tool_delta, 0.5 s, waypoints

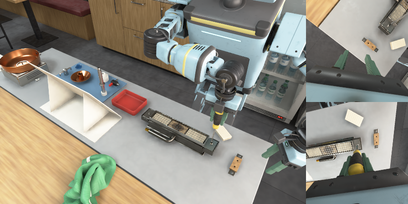R 237 603 567, 0 100 0, 85 0 -53, 29. L 382 649 410, -37 93 6, 16 -1 99, 51. Base. Camera 802, -1 67 74, 100 1 0

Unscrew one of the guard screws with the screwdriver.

R498500503500500366471 L500500500
